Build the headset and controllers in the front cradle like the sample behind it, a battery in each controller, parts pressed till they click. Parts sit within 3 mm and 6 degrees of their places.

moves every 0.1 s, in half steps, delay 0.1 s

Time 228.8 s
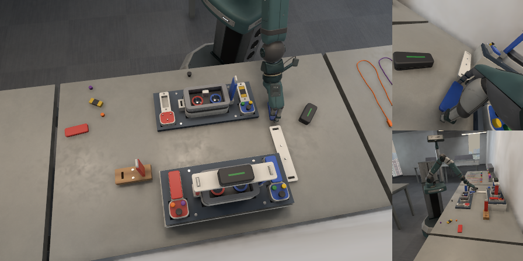C567 R582704358514599500508499400055t515497624i515591625m507544570e554587443

R504500502495468522500
R504500502495468522500m500500501
R506500502494468521500
R506500502492470520500
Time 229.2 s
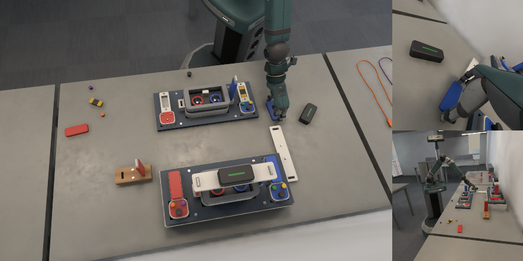C567 R582704358497600498531499405055t515498624i515591625m507544571e555587443

R505500504492470520500
R505500504490470520500
R505500504488470519500
R503500503489474517500
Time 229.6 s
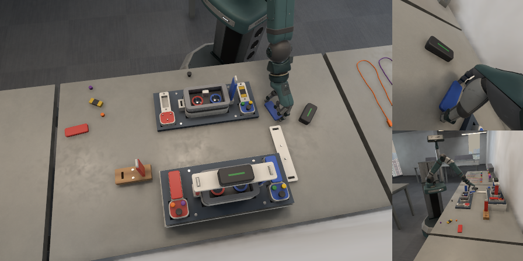C567 R583704359482598487554499416055t515498624i515591625m507544571e556587444

R501500503492480514500
R502502501495490507500
hold
R500500500500500500500
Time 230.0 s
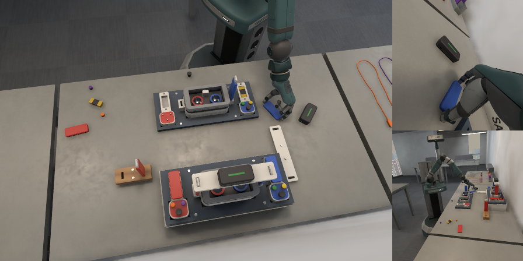C567 R583704359478596481562499421055t515497624i515591625m507544571e556587444

hold
R499498502t501505501i500496500
R497484503t502510501i501491500m500500499
R491466505501504498500t502513501i501488500m500500497
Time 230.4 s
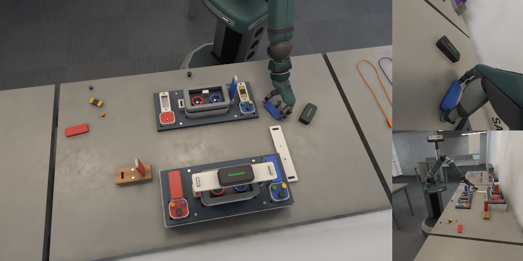C567 R583704359478596482562499421054t515498624i515591625m507544571e556586445

R472450515502512494500t501513501
R448444526506520491500t500513501i500488501m500500497
R421446539507532488500m500500497
R402456549509540484500m500500497
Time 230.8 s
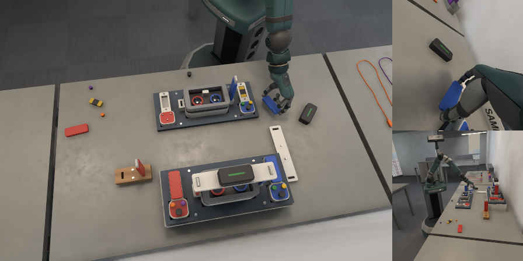C567 R576694363481597486553499415053t516499624i515591625m507544568e550579455

R397474551509544484500
R403490547508542486500m500500497
R426508533506530490500
R453520520505520493500
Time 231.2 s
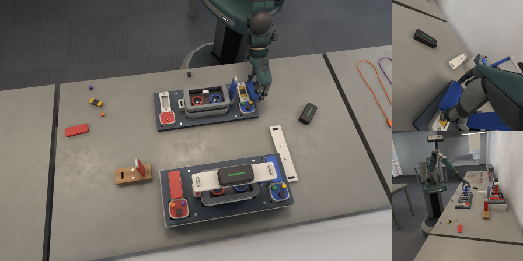C567 R557689374490599496526499403053t516499624i514591625m507544564e543574464

R475518509m500501499
hold
hold
hold
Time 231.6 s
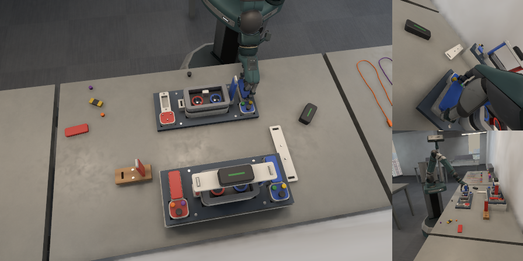C567 R553692375491600498520500402054t516499624i514591625m507545563e543574463

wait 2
R498502499
R499506497
R501508498
R500508500
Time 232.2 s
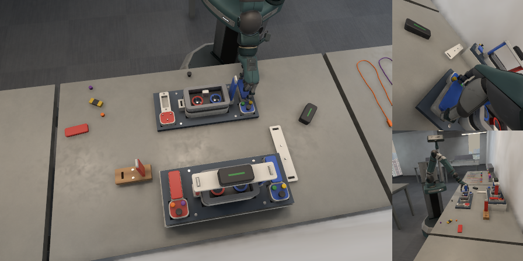C567 R552693375491600498520500402054t516499624i514591625m507545563e543575462

R499508502
R499508502t499513501i501487500
R500510500
R498510499
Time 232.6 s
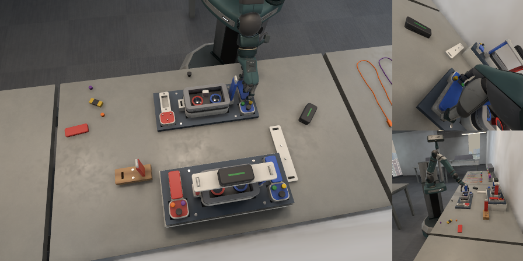C567 R552695375491600498520500402054t516499624i515590625m507545563e543575461

R498506499
hold
R500500500500500500500
hold
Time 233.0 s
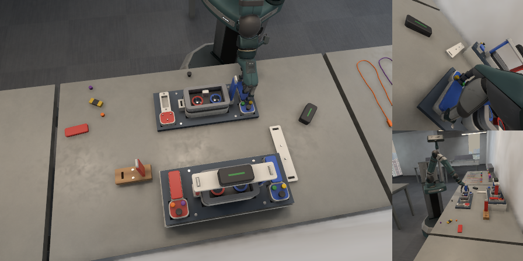C567 R552696375491600498520500402055t515498624i515591625m507545563e543576460

Rt500510501i501491500
Rt500503500i500497500
Rt500499500i500501500
R500498500t500497500i500503500
Rt500495500i500505500
R500488500t500493500i500510500m500499505
R499480502t500497500i500507500m500498507
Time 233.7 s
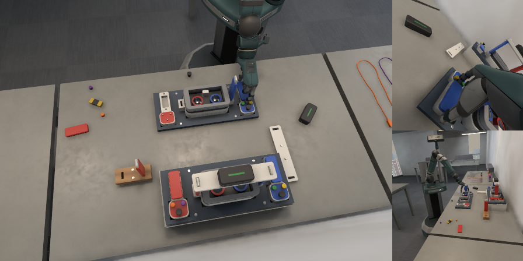C567 R552694375491600498520500402066t515491624i515600625m507544565e543575461

R499484502m500499509
hold
Rt500501501m500501504
hold
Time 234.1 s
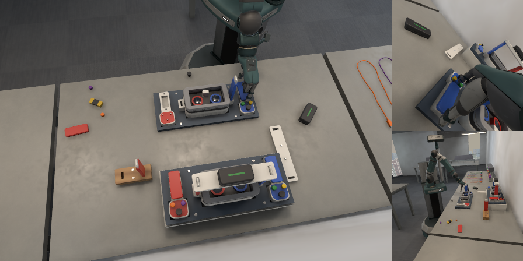C567 R552693375491600498520500402064t515492624i515598626m507543573e543575463

R500498500t500507500i500499499m500500502
R500496500t500511500i500493499
R500494500t500510500
R499494502499502497500t500509499i501496498
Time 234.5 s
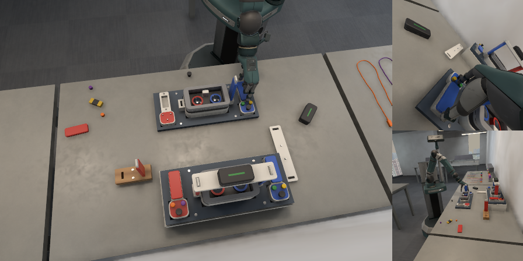C567 R552692375491600498520500402050t515502625i515591626m507543574e543574463

Rt499511500i500493499
Rt500504500i500496500
R499502502501502498500t501518499i501479499m500500498
Rt501500500i500498500m499500500
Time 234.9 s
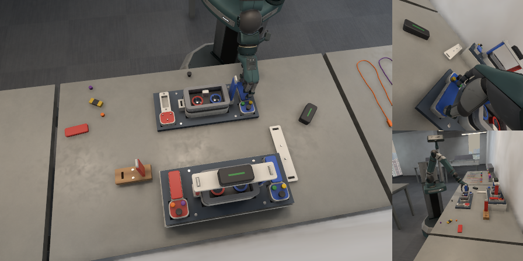C567 R552692375492600498518499402036t515512625i515582625m507543574e543574464

Rt501518498i501482498m500500498
Rt499496500i499505500m500500501
R500500500498502499500
hold
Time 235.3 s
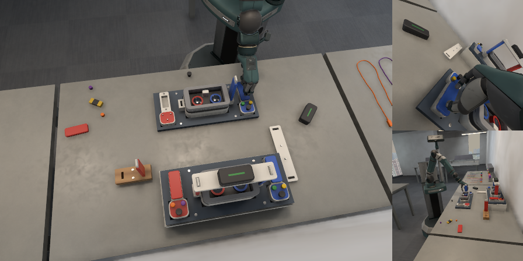C567 R552692376493600497517498402031t515515624i515579625m506543574e543574463

R499500502t500496500
hold
R500502500
R500506500
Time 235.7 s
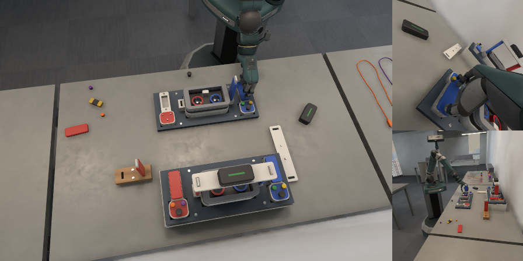C567 R552692376493600497517498402034t515513624i515581625m506543574e543574463

R500514500
R498526504
R499538508
R498548510
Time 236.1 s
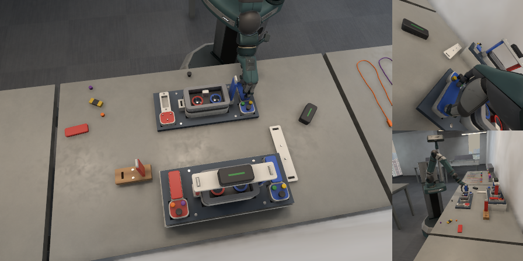C567 R552693376493600496517497402034t514513624i514581625m506543574e543575462

R498552510i501500501
R498538506
R499522502t501499502
R499506497500500500500t501498502
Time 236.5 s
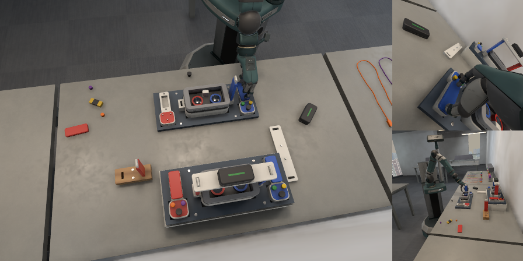C567 R552693376493600498517499401033t514514624i515582625m506543574e543575462

R499494497i501498500
R500492500t501498501i501499500
R500494500
Rt500500499i500501500
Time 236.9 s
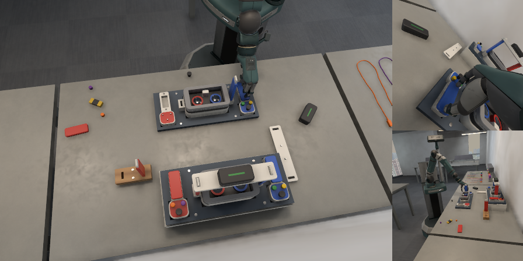C567 R552692376493600498517499401035t516512625i516580626m506543574e542574464

hold
Rt499494499i499508500
R500502500t499481500i499519500
R500504500t500481500i500518500
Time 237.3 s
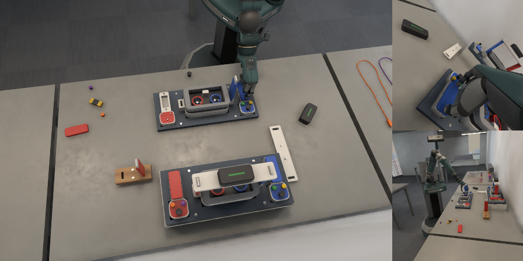C567 R552692376493600497517499401046t515506625i515589626m506543574e542574463

R500506500
hold
R500508500
R500510500
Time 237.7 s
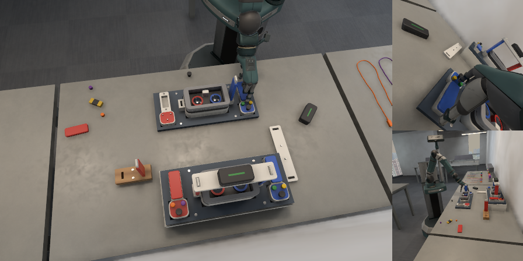C567 R552694376493600497517498401064t515492624i515600626m506543574e543575462

R500510500
R500508500
hold
R500502500
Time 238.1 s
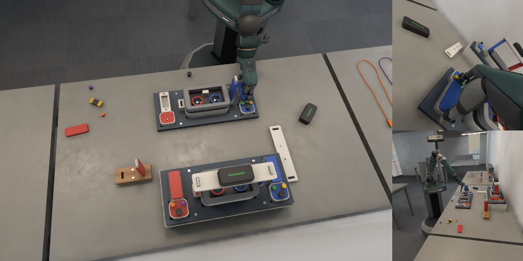C567 R552695376493600497517499401064t515492624i515600626m506543574e543575461

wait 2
Rt500505500i500498500
R500502500i500498500
Rt500505500
Rt500504500
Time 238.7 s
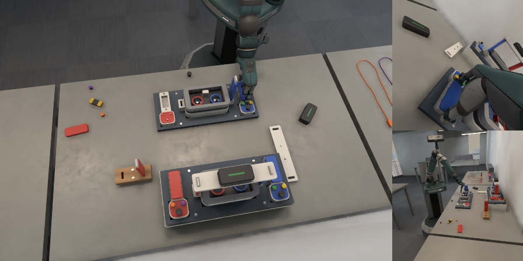C567 R552696376493600497517499401055t515499624i516595627m506543574e543575461

Rt500505500i500507498
Rt500501500i500506498
R500496500t500504501i500501500m500500499
R500494500t500508501i500495501m500500497
R500494500t500510501i500494501
Rm500500497
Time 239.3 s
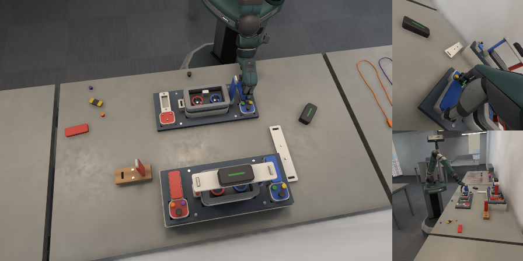C567 R552695376493600497517498401053t516501625i516595627m506543572e543575461

Rt500509500i500494501m500500497
Rt500510500m500500497
Rt500507501i500496501
R500504500t500502500i500498500m500500501
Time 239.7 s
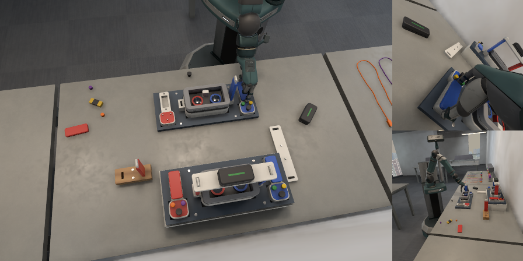C567 R552695376493600497517499401052t516502625i516595627m506543569e543575461

R498508499t500498500i500501500m500500502
Rt500497500i500503499
R500500500
R500486500
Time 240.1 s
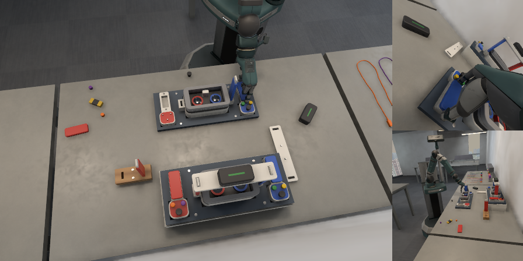C567 R552696376493600497517498401056t516499625i516595627m506543570e543575461

R499474502
R499480502
Rt500496500m500500502
Ri500505499m500500503
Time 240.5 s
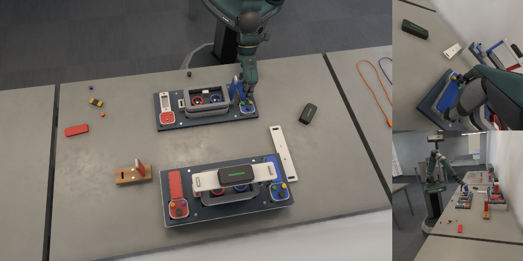C567 R552692376493600497517498401055t516498625i516594627m506543571e542574464

Rt500496499i500506498
R500496500t500505499i500502498m500500502
R500478500t500511500i500494499
R500456500t500512500
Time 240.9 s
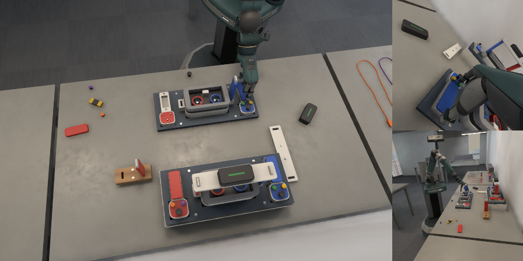C567 R552691376493600497517499401056t516497624i516594627m506543574e542574465

R499428502t500512500
R500406500t499511500i499494499
R494386500500502500500t499511500i499490500
R482382497502504501500t500509500i500489500
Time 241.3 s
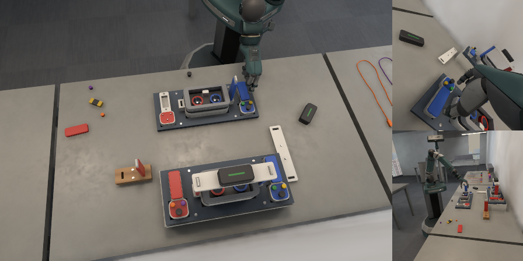C567 R552675376493600497517498401038t515512625i515587626m506543574e541570478

R444406490501514498500t500502500i500490500
R404440482501524498500t500501500i500495500
R377476478501530498500t500499500i500498500
R367500476500532500500t501505499i501495499m500500499
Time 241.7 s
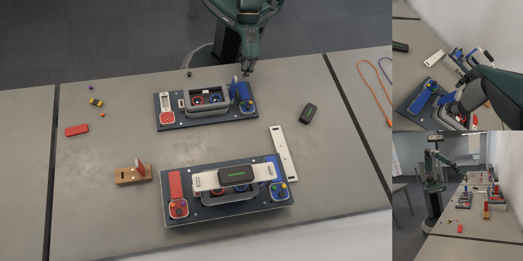C567 R538658373494600498504499400028t515517625i515576626m506543574e539569482

R365516477498532499500t500502500i500499500m500500501
R362526478498530499500t500503499i500495499m500500499
R362532478498528499500t500499500i500501500m500500501
R364538479498528499500i500501500
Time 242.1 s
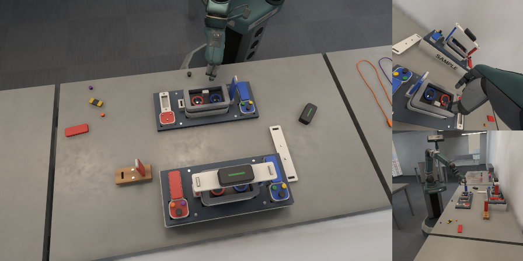C567 R512661368495600499482499402023t515520624i515573625m506543574e534571474

R366542480498526499500
R366544480498524499500
R368546480497522501500
R368548480497522501500
